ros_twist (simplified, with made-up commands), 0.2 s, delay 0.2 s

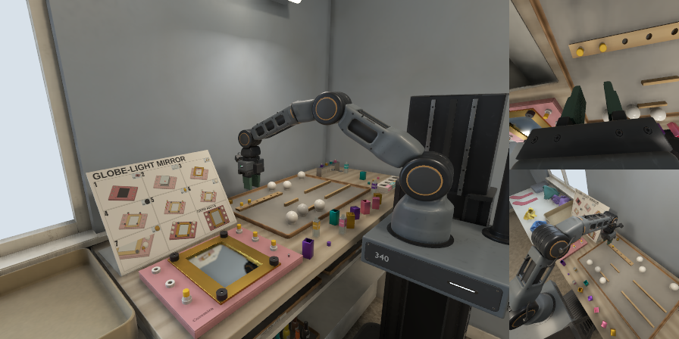R 148 -575 118, 1 1 -100, -100 0 -1, 32. Base. Camera 847 174 450, -67 -70 -25, -72 70 -3

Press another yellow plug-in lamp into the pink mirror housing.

twist: {linear: {x: -0.033, y: -0.049, z: -0.047}, angular: {x: 0.00, y: 0.00, z: 0.00}}
gripper: {position: 0.032}
cmd_vel: {linear: {x: 0.000, y: 0.000}, angular: {z: 0.00}}
